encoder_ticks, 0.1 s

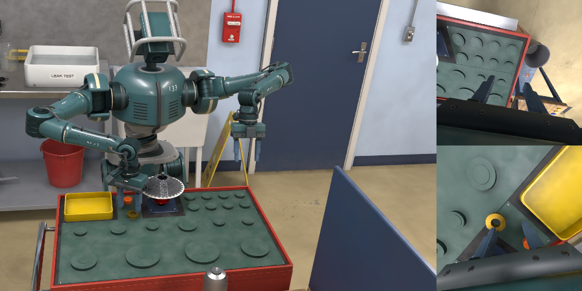R joints 95 43 -99 103 92 -82 -77, 459 -177 987, 2 1 -100, -69 -73 -2, 53. L joints 128 52 -116 110 102 -77 44, 467 226 1126, 26 -4 -97, 18 98 1, 61. Torso joints 438. Base. Camera 1816 -495 1898, -82 37 -43, 37 92 9
3124,2540,918,3223,3089,1113,1172,53,3501,2639,732,3303,3209,1177,2543,61,438,0,0,2048

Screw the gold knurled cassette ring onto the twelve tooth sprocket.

3136,2529,928,3204,3106,1090,1113,54,3502,2640,732,3304,3209,1176,2543,61,438,0,0,2048
